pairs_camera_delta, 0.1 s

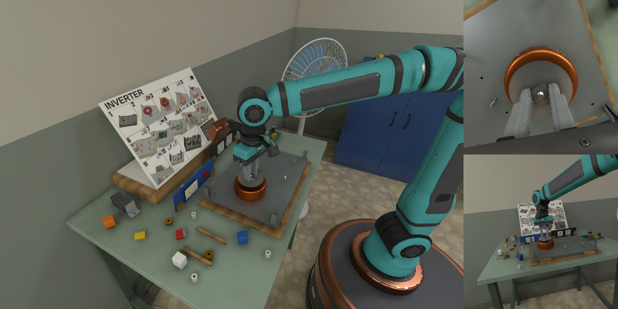R 58 61 710, 1 82 58, -66 44 -61, 22. Base. Camera 1385, -1 -82 -58

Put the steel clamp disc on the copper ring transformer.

position x=+0 y=+1 z=+1 rotation rx=+0.1 ry=-0.1 rz=+0.1 grip=-10 | base forward=+0 left=+0 turn_left=+0.0
